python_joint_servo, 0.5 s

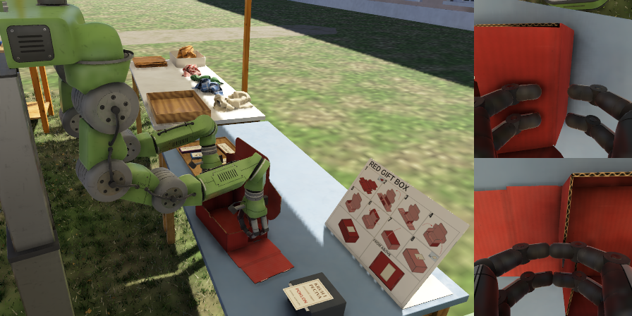R joints -6 -8 54 47 37 -112 -48, 508 -149 62, 1 0 -100, -2 100 0, 0, tips 18 -9 130, 18 4 128, -18 6 128, -18 -7 130. L joints 0 -5 41 63 61 -121 -45, 504 112 86, 1 -33 -94, -1 94 -33, 27, tips 19 23 131, 18 -20 130, -18 -21 130, -18 23 130. Torso joints 789. Base. Camera -62 -989 848, 46 77 -45, 87 -50 3
right.servo_j([-0.109, -0.143, 0.938, 0.818, 0.645, -1.960, -0.837])
right.gripper.move(0.000)
right.move_thumb(0.018, -0.009, 0.130)
right.move_index(0.018, 0.004, 0.128)
right.move_middle(-0.018, 0.006, 0.128)
right.move_ring(-0.018, -0.007, 0.130)
left.servo_j([-0.007, -0.088, 0.719, 1.094, 1.060, -2.104, -0.783])
left.gripper.move(0.027)
left.move_thumb(0.019, 0.023, 0.131)
left.move_index(0.018, -0.020, 0.130)
left.move_middle(-0.018, -0.021, 0.130)
left.move_ring(-0.018, 0.023, 0.130)
torso.move(0.789)
base.move(0.000, 0.000, 0.000)

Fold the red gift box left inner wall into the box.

right.servo_j([-0.111, -0.135, 0.922, 0.810, 0.632, -1.947, -0.840])
right.move_thumb(0.018, -0.008, 0.130)
right.move_index(0.018, 0.004, 0.129)
right.move_middle(-0.018, 0.006, 0.129)
right.move_ring(-0.018, -0.005, 0.129)
left.servo_j([-0.160, -0.029, 0.637, 1.052, 0.778, -2.005, -0.725])
left.gripper.move(0.031)
left.move_thumb(0.019, 0.022, 0.131)
left.move_index(0.018, -0.025, 0.132)
left.move_middle(-0.018, -0.024, 0.131)
left.move_ring(-0.018, 0.022, 0.130)
